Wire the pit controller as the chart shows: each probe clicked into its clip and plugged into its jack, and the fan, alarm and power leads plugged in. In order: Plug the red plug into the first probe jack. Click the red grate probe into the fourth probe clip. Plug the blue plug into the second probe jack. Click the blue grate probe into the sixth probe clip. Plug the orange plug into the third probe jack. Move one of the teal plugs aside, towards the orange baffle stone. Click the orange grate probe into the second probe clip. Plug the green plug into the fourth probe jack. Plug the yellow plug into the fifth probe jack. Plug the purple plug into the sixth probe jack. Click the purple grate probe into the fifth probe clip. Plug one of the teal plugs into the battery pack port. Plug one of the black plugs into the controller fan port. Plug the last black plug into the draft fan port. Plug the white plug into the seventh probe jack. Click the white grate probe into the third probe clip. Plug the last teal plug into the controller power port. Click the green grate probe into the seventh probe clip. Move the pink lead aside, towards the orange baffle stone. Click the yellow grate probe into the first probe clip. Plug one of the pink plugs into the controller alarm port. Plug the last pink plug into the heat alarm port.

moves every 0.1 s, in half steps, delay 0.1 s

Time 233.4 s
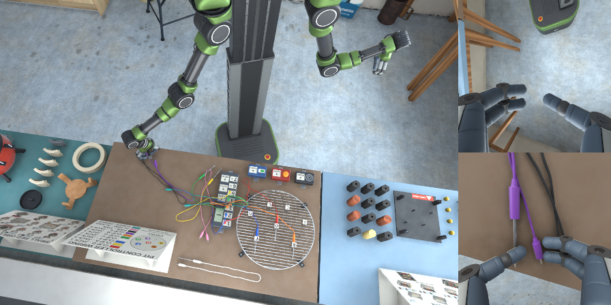C566 R387884415485598492412483455022t500480630i512519630m488519630e447787451 L706825516488596473511528595023t500521629i512480631m488481631e630795503

R500500502500496500500
R498500500500490500500
R499500498500480500500
R497502497500476500500
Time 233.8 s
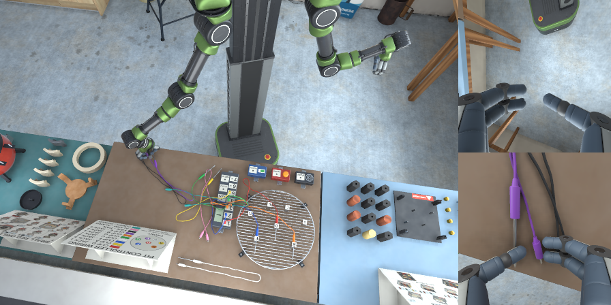C566 R387884415485598492413483454022t500480630i512519630m488519630e447787451 L706825516487596473511528595023t500521629i512480631m488481631e630795503

R499504498500480500500
R498508500
R500512502
R503516503
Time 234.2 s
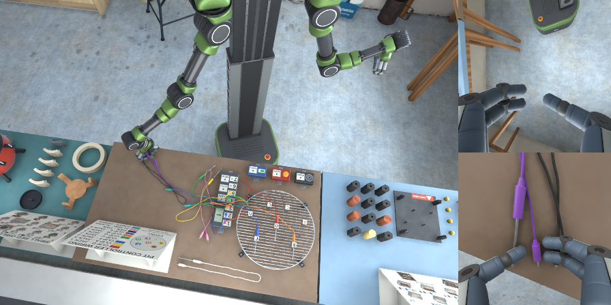C566 R387884415486599490418483445022t500480630i512519630m488519630e446787450 L706825516487596473511528595023t500521629i512480631m488481631e630795503

R503516503
hold
hold
Rt500496503
